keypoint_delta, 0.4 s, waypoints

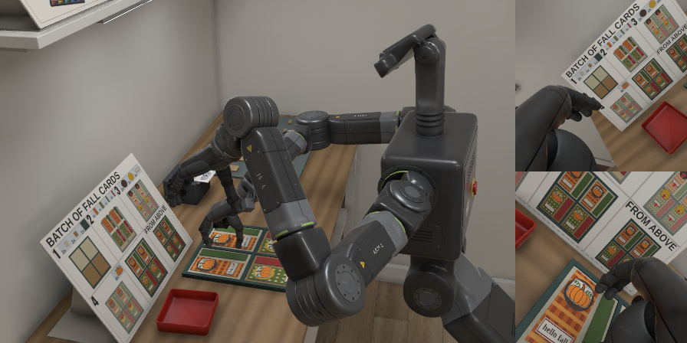R -110 846 1216, 0 100 0, -98 0 18, 60, tips 15 10 125, 23 85 126, 7 85 126, -10 40 66, -21 39 59. L -109 558 937, 0 100 0, 91 0 -41, 96, tips 15 12 123, 21 -106 124, 4 -106 125, -13 -107 122, -28 -104 102. Base. Camera 1725, -1 47 88, 100 3 0

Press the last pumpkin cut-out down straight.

R562426544519500496482499503t500490499i500510500m500509500r500500499l500500500 L501500501 B500500500
